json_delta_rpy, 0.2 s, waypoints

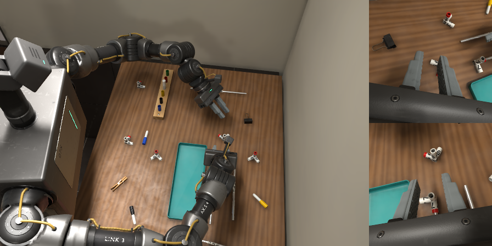R 603 117 884, 15 76 -63, 98 -19 0, 34. L 626 265 911, 61 -48 -63, -62 -78 0, 22. Base. Camera 438 -540 2022, 2 57 -82, 100 -4 0

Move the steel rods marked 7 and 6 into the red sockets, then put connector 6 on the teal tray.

{"right": {"position": {"x": 6.9, "y": 18.8, "z": 0.7}, "rotation": {"roll": 0.7, "pitch": -0.1, "yaw": -0.2}}, "left": {"position": {"x": 9.9, "y": 57.6, "z": -2.3}, "rotation": {"roll": -0.1, "pitch": -0.5, "yaw": 9.0}}}
